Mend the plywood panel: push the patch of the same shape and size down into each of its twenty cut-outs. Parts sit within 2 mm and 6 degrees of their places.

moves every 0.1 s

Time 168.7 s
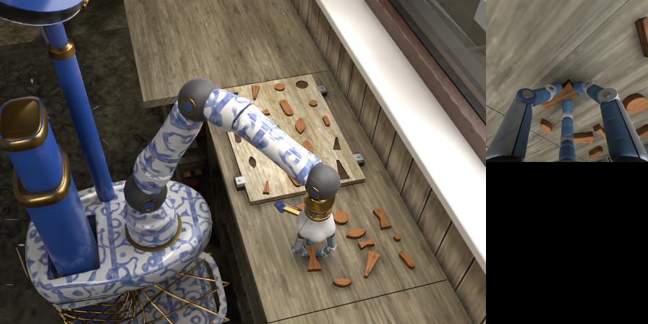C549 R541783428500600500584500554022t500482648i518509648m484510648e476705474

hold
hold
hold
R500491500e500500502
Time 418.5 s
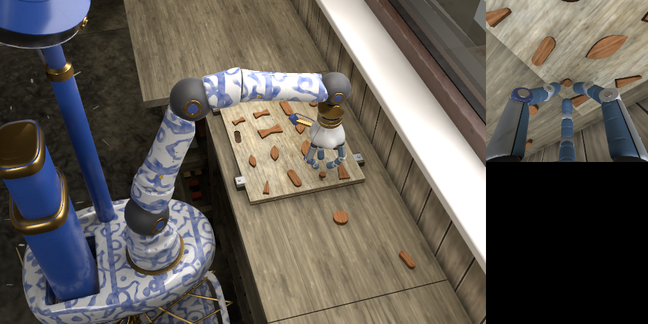C549 R552769486500600500583500556024t500480646i517510646m483510646e472705475

B500514500
B500526500
B500535500
B500537500
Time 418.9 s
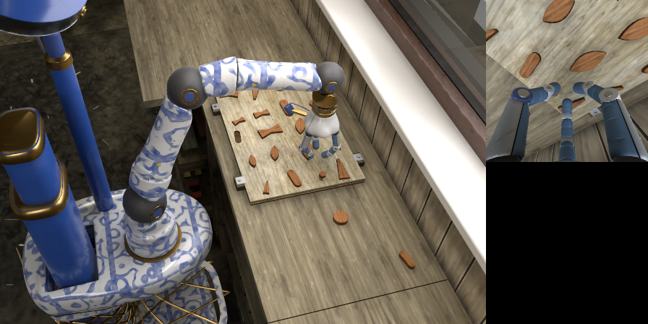C549 R549769498500600500583500556024t500480646i517510646m483510646e469705484

B500531500
B500519499
hold
hold
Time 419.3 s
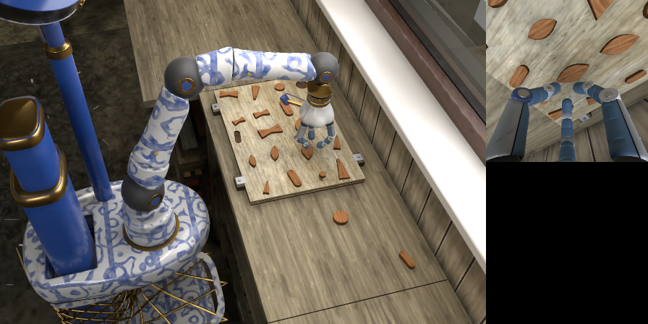C549 R547769504500600500583500556024t500480646i517510646m483510646e467705493

hold
hold
hold
hold
B500497500
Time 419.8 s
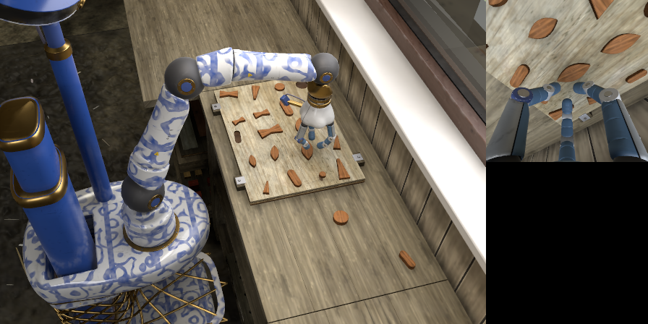C549 R547769504500600500583500556024t500480646i517510646m483510646e467705493

B500486500
B500471500
B500461500
B500460500
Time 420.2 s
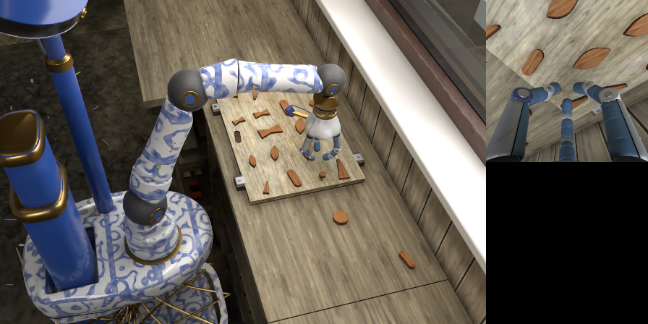C549 R551769491500600500583500556024t500480646i517510646m483510646e470705483

B500469501
B500484501
hold
hold
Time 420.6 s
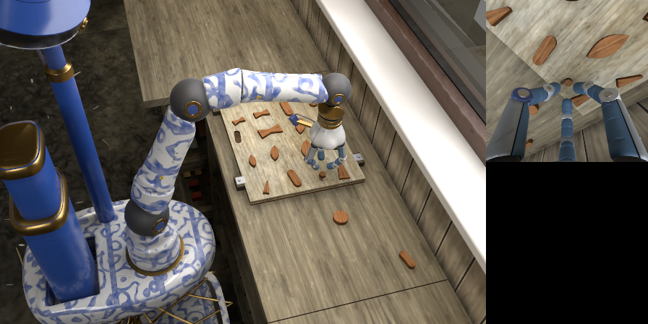C549 R552769486500600500583500556024t500480646i517510646m483510646e472705474

hold
hold
hold
B500502500
B500511500
